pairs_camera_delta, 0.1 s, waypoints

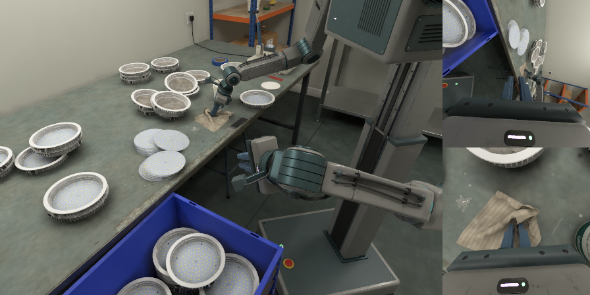R -39 -165 1315, -40 72 57, 7 -60 80, 10. L 54 31 648, -38 -4 92, -20 -97 -12, 12. Camera 1412, -1 -81 -59

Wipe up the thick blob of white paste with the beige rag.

R: position x=+0 y=-9 z=-7 rotation rx=-0.3 ry=+0.3 rz=+0.0 grip=-5 | L: position x=+0 y=+1 z=+0 rotation rx=+0.5 ry=-0.3 rz=-0.3
